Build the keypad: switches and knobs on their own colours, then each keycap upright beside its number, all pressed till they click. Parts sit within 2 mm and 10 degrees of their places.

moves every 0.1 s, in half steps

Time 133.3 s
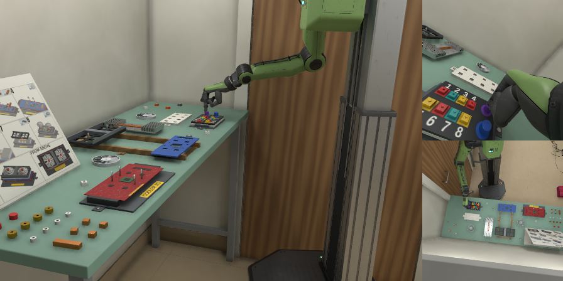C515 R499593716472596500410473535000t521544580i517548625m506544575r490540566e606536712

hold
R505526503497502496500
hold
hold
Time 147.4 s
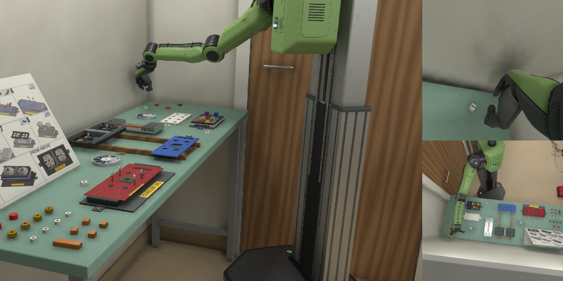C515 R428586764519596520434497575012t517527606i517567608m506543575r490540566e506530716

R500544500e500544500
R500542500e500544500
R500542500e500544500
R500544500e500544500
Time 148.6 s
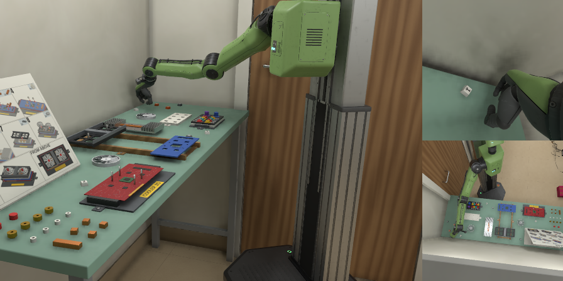C515 R428599765520596521435497576012t517527606i517567608m506543575r490540566e506548716

R513440528505508495500
R527434548509510492500
R541446570511512492500
R547466579511512494500
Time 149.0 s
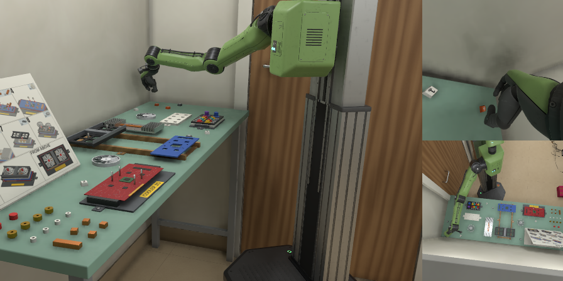C515 R435586777527593525441495581012t517527606i517567608m506543575r490540566e507543722

R541492568509508496500
R529508548508504497500
R516508523
hold
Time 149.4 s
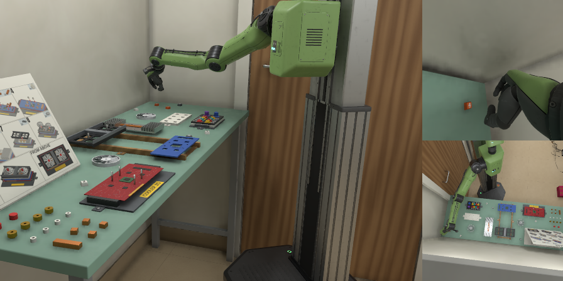C515 R440587785529592528443493582012t517527606i517567608m506543575r490540566e510541726

hold
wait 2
B500500501
B500500511
B500500525
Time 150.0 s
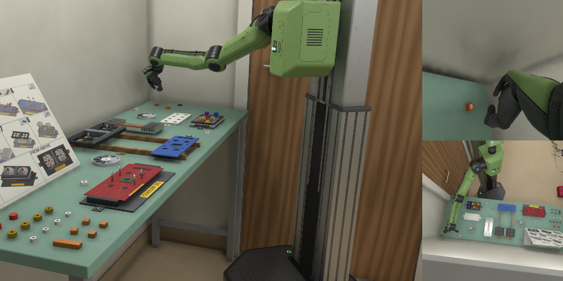C515 R439587784529591528443493582012t517527606i517567608m506543575r490540566e509541725

R497500496 B500500534
B500500530
B500500515
R503500504
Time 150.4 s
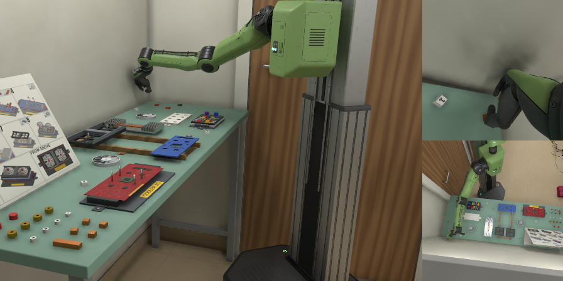C515 R427587771527591531436493576012t517527606i517567608m506543575r490540566e501541718

hold
hold
hold
hold
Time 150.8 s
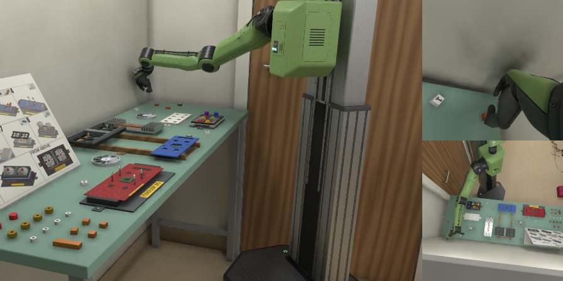C515 R427587772527591530436493577012t517527606i517567608m506543575r490540566e502541719

hold
hold
R497516482496500501500
R491534461492500501500
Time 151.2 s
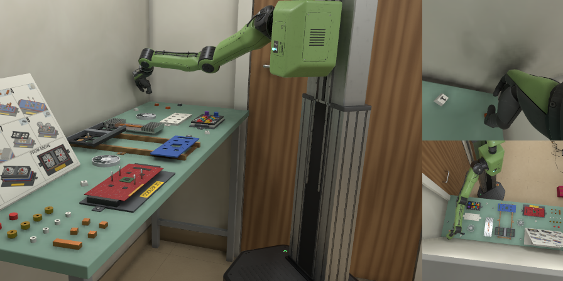C515 R427589769526592528436494577012t517527606i517567608m506543575r490540566e502541718

R478550437489496504500
R468556424487492508500
R470548434490492510500
R479534453491494508500
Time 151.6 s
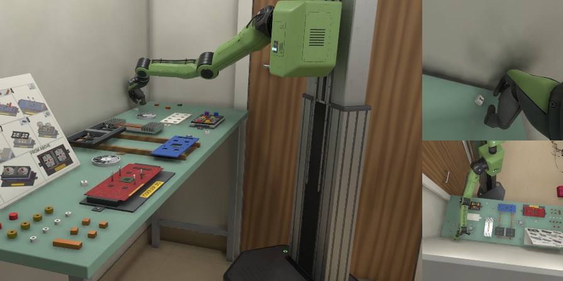C515 R421600755520595522433497574012t517527606i517567608m506543575r490540566e500547712

R487516474
R494504491
hold
hold
R492504499496502503500
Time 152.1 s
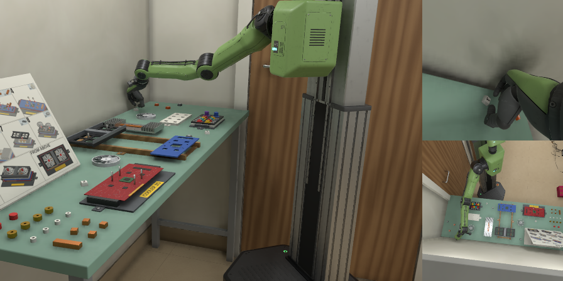C515 R420601753519596521433497574012t517527606i517566607m506543575r490540566e500548710

R486512499495504505500
R487520498495502505500
R488528500
R490524502496498499500i499504501e490496492
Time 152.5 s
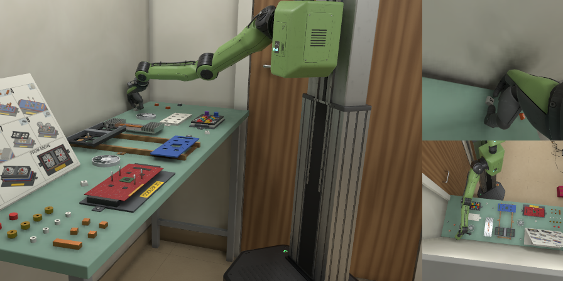C515 R419604753515597518435496576011t517527606i518564607m506543575r490540566e499549709

Rt500504500i500498501
Rt500505500i500496501
Ri500496500
Rt500503500i500495500
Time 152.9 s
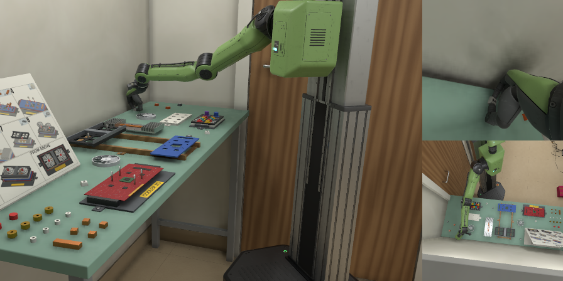C515 R418606753514598517435496576006t517530607i518559608m506543574r490540566e498548709

Rt500501499i500499499m500500499
Rt501504497i501497497m500500497r500501498
Rt501506496i501495496r500500497
Rm500500497r500500497
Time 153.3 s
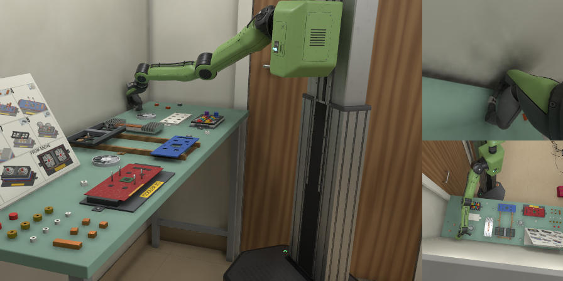C515 R418606753515598517435497576005t518531607i518560608m506543572r490540564e498547708

Rt500505497m500500497r500500497
Rm500500497r500500497
R496500501
R496496499m500500497r500501497
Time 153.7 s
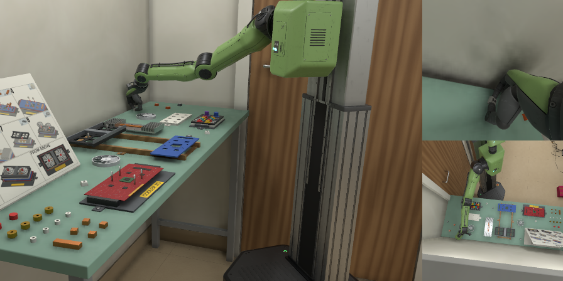C515 R418606753515597517435497576005t518531607i518560608m506544569r490540561e498547708

R496490499502498498500
R496482501502498498500m500500497r500501497
R496472501501500496500
R494468501m500500497r500501498
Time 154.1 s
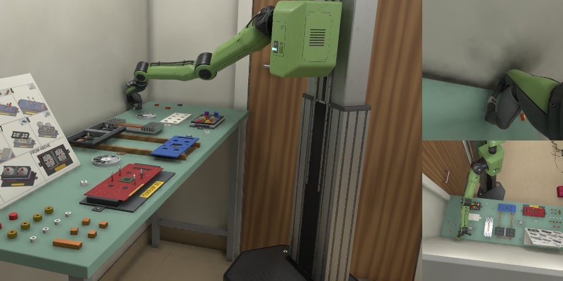C515 R418603753517597517435498576005t518531607i518559608m506544565r490541557e498547709

R494472501
R494482501500500500500
R494488501500500500500m500502499r500501499
hold
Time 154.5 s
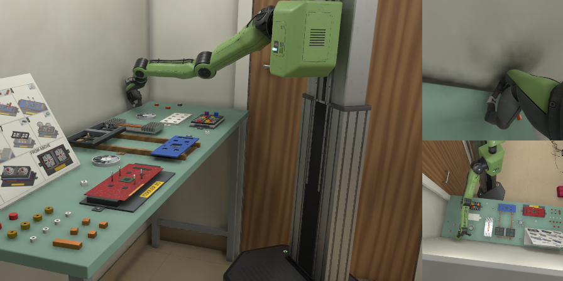C515 R418601753518597517436498577005t518531607i518559608m506544563r490543556e498546709

hold
hold
R496488503
R496480503e498482500
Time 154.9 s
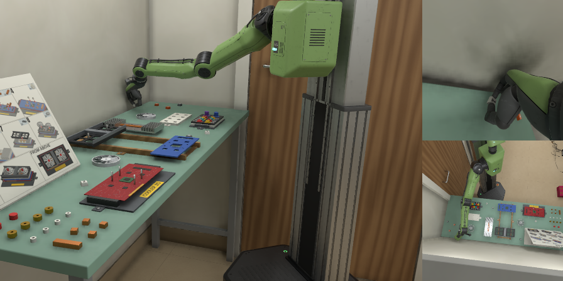C515 R418600753518597517436498577006t519531607i518559608m506546562r490543556e498546709

R496470501e498470500
R496460501e498462500
R496454501e498458500
R496446501e498452500
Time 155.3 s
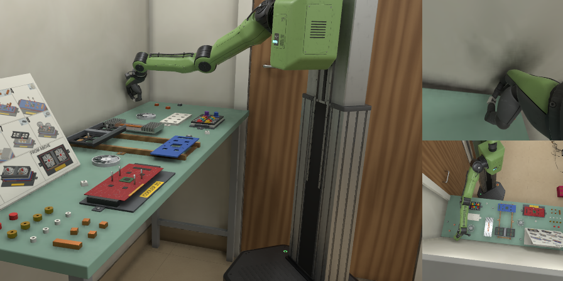C515 R418593753518597517436498577006t519531607i518559608m506546562r490543556e498539709

R496440501e496450503
R496440503e496450503
R496444503e496452501
R496448503e498452500
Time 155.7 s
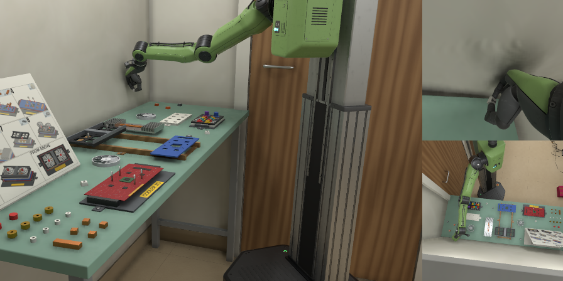C515 R418582753518597517436498577006t519531607i518559608m506546562r490543556e498528709

R496450501t498505496e498452500
R496450501e498452500
R496448501e498452500
R496448503e498452500
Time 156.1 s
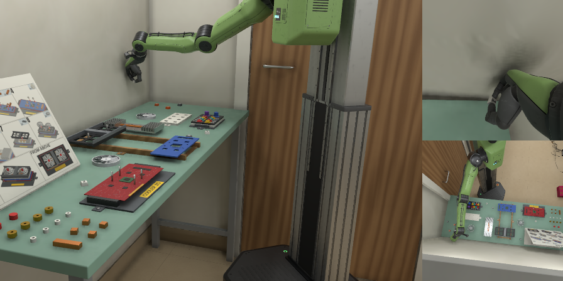C515 R418573753518597517436498577006t518531607i518559609m506546562r490543556e498518709

R496448503e498452500
R496450503e498452500
R496450501e498452500
R496450501e498452500
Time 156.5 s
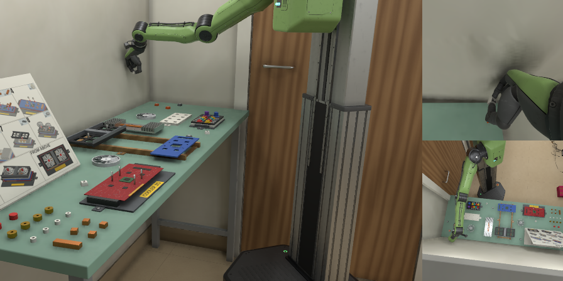C515 R418562753518597517436498577006t517531607i518559609m506546562r490543556e498508709

R496450501e498452500
R496448503e498452500
R496448503e498452500
R496448501e498452500
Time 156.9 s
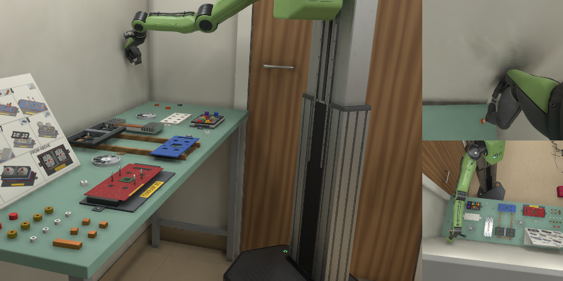C515 R418553753518597517436498577006t517531607i518559609m506546562r490543556e498498709

R496450501e498454500
R496450501e498452500
R496454503e498452500
R496460503e498454498
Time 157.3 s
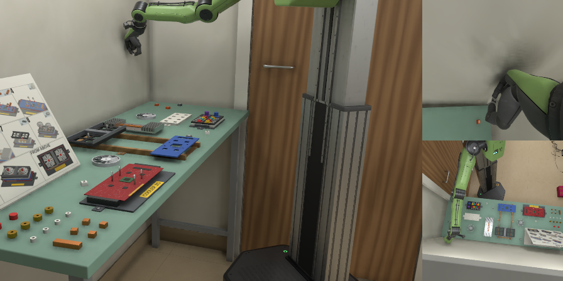C515 R418542753518597517436498577006t517531607i518559609m506546562r490543556e498488709

R496468501e498462498
R494478501e498476498
hold
hold
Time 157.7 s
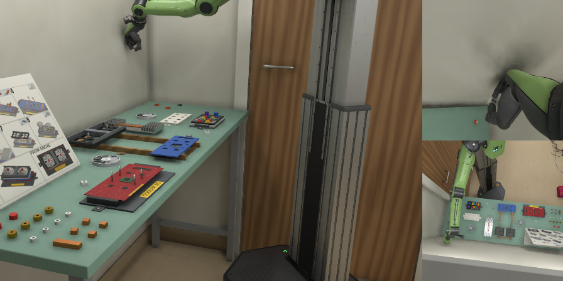C515 R418538753518597517436498577006t517532607i518560609m506546562r490543556e498483709

R503512495502496498500
R512534488501494494500
R528562477502490487500t499503497
R543578468501488484500t499500498i501495497m500499501
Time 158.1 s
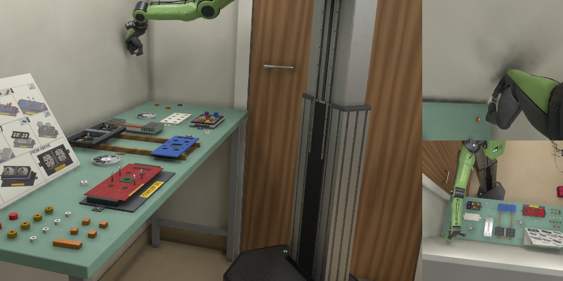C515 R421545750521596519432501574006t517532607i518560609m506546562r490543556e500487708

R552588462501486484500t500500499i501496498m500499502r500499502
R554592462499484486500m500499503
R549594465498484490500r500499503
R541594470495486495500m500500502
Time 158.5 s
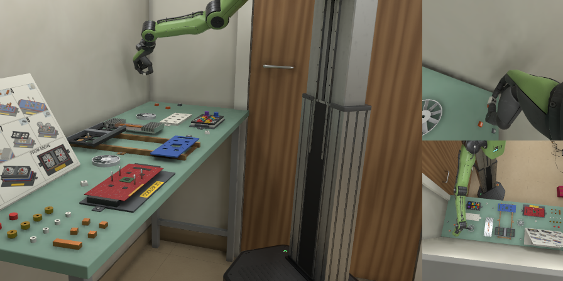C515 R433565742529593522425508565006t517531606i518560608m506544565r490542558e508497706

R527578481494488499500
R514556489494492503500
R507530495
R502510498
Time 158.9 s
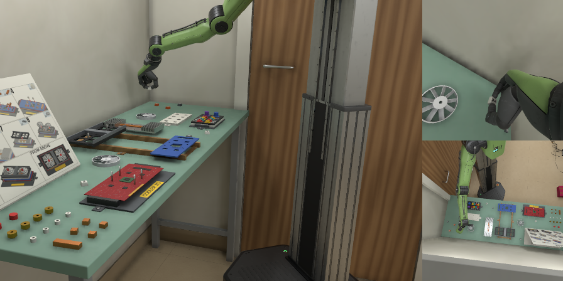C515 R437578739527594520421510561006t517531606i518560608m506544566r490542559e511501704

hold
hold
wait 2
R500498500
R500496502
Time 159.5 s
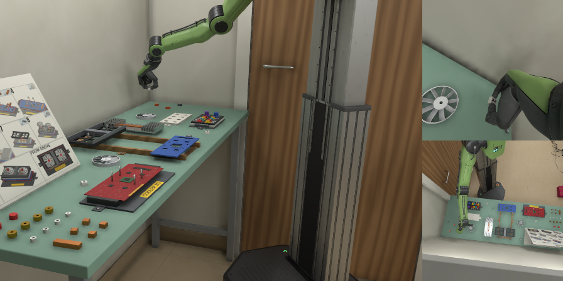C515 R437578739527594520421510561006t517531606i518560608m506544566r490542559e510501703

hold
hold
hold
B500500503
B500500512
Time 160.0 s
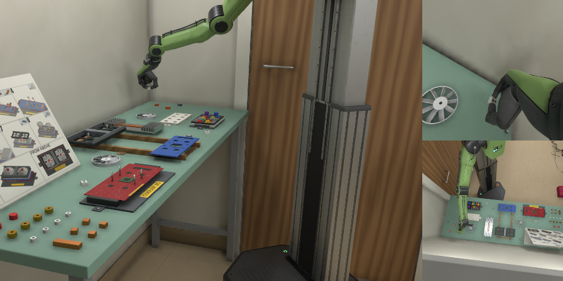C515 R436578739527594520421510560006t517531606i518560608m506544566r490542559e510500704

R500500498 B500500525
R497498496 B500500538
R497498494500498500500 B500500549
B500500558
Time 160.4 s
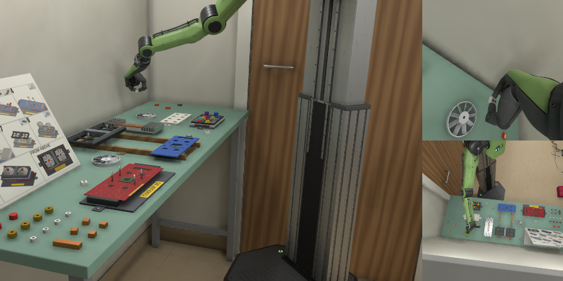C515 R424578719524594524413509549006t517531606i518560608m506544566r490542559e503500695

B500500566
B500500571
R500498498 B500500574
B500500575
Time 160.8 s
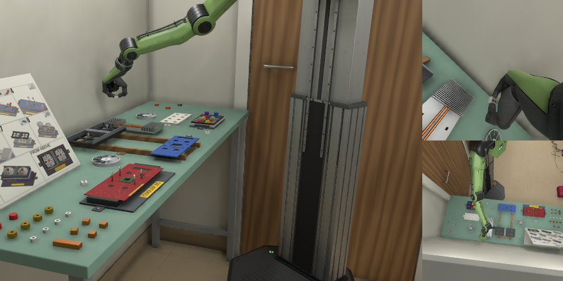C515 R409578681518594528405510529006t517531606i518560608m506544566r490542559e492501676

B500500574
R502500500 B500500569
B500500564
B500500556
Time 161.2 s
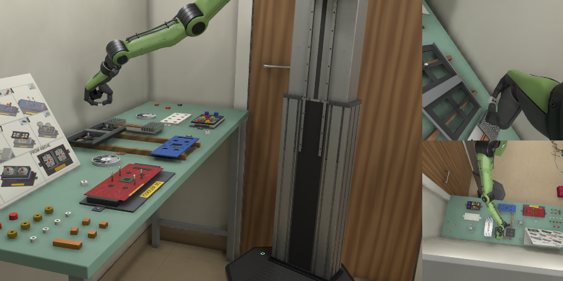C515 R403578643512594532401510509006t517531606i518560608m506544566r490542559e485501654

B500500546
R500500502 B500500534
B500500522
R498500502 B499500510
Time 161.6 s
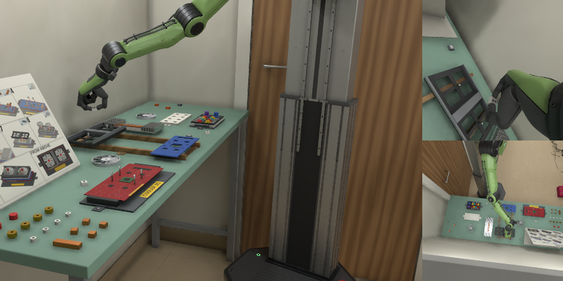C515 R403578626509594533400509500006t517531606i518560608m506544566r490542559e483501643

R499500504 B491500502
B477500499
B462500499
B455500499
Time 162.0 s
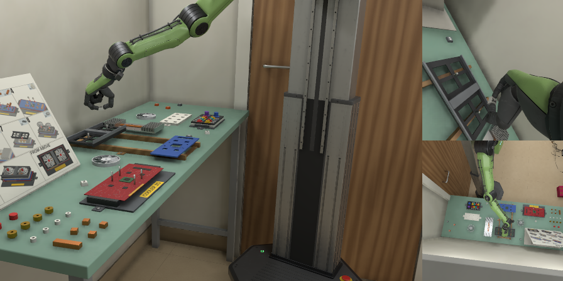C515 R408578636509594533400510500006t517531606i518560608m506544566r490542559e488501650

B456500499
B466500499
B482500500
B496500505
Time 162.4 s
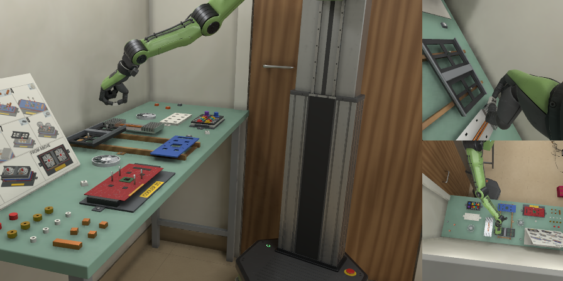C515 R416578648508594532400509500006t517531606i518560608m506544566r490542559e496501663

B502500515
B502500520
B500500515
hold
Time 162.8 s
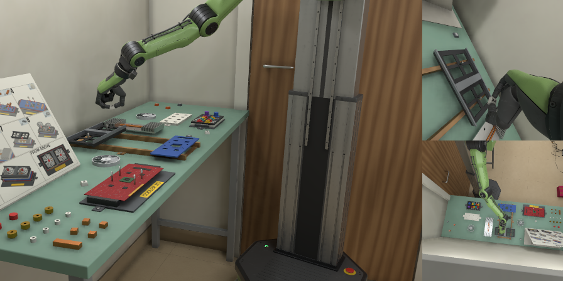C515 R416578638507594533401509495006t517531606i518560608m506544566r490542559e495501658

hold
hold
hold
hold
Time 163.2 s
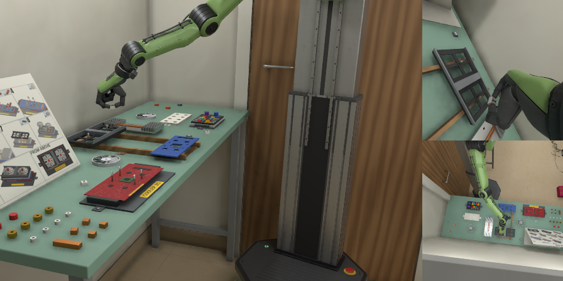C515 R416578638507594533401509496006t517531606i518560608m506544566r490542559e496501658

hold
hold
hold
hold
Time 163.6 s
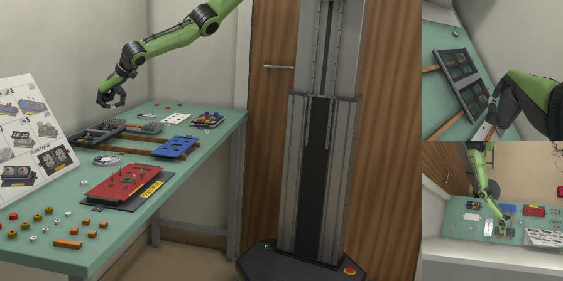C515 R416578639507594533401509496006t517531606i518560608m506544566r490542559e496501658

R516504509506494499500
R536508520512488498500t501501499
R550508530514474501500
R560508538513460506500
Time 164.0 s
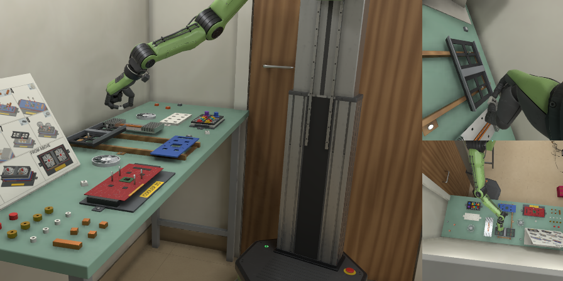C515 R424579644501591542402510482006t518531606i518559608m506544566r490542559e500504667

R573510544510450508500
R578510547505444507500t500502498
R578510549499440506500t500503498i500496498m500500499r500500499
R576510547492440503500t500504498i501495497m500500498r500501498
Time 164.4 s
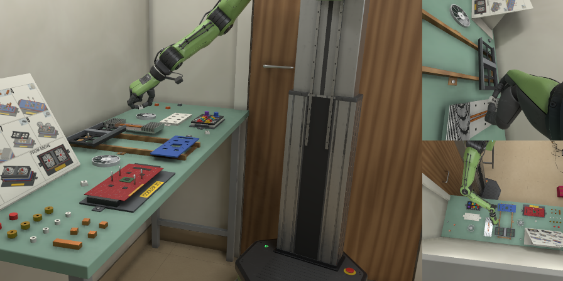C515 R437581653481589541415506448006t518531606i518560608m506544566r490542559e510501696

R566508541487444498500i501494497m500500497
R555508537483446495500t500504498r500501498
R556510539482448491500t500504497
R565510545483452487500m500501499
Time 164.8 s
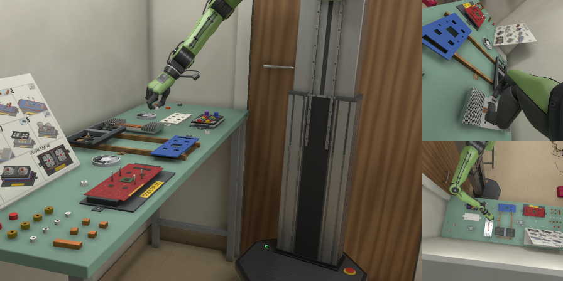C515 R452583662471594518448500415005t518532607i518560608m506544563r490543556e511488714

R577512555487456482500
R589514567489462482500
R596518570491470481500
R600520569493480483500
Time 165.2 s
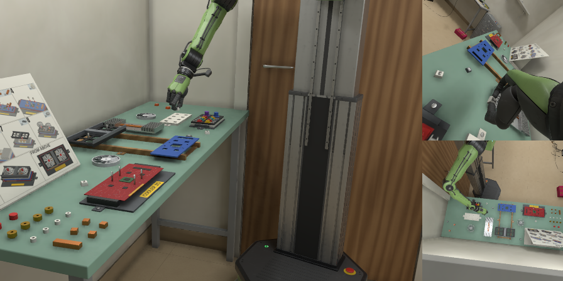C515 R469586673479598504470498405006t519532607i518560608m506545563r490543556e515479722

R597526566494490487500
R588532559494498491500t499503498
R565536543497504496500t499502498i501495497
R537534524502508502500t499500499i501497498m500499501
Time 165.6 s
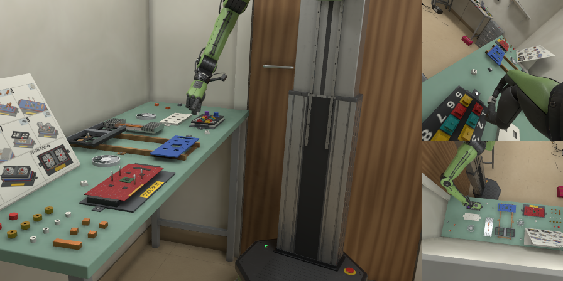C515 R488593686485599500473496404006t518532607i518560608m506545563r490543556e526482727

R516520509m500499502r500499502
Rm500499503
Rr500499502
hold
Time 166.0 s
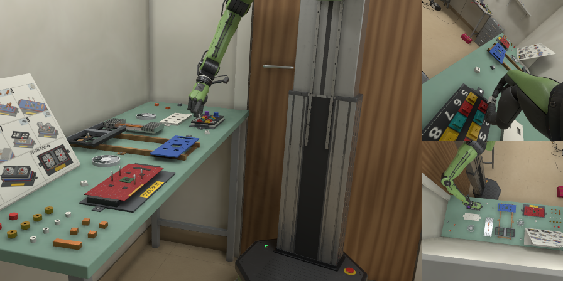C515 R489596687485599501471497404006t518531606i519560608m506544566r490542558e529484726

R502500502
R507504505500502500500
R510510510500504500500
R508510509
